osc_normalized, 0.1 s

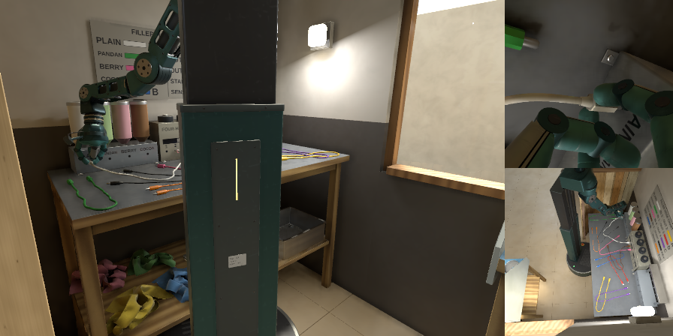R 364 403 50, 35 24 -91, 88 25 41, 22, tips 0 29 107, 12 7 150, -13 7 150. Base. Camera -789 169 298, 92 -31 -25, -32 -95 1

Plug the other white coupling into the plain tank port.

[0.009, 0.005, -0.001, 0.033, 0.012, 0.000, 0.91, 0.000, 0.000, 0.000, 0.000, 0.000, 0.000, 0.000, 0.000, 0.000, 0.000, 0.000, 0.000]
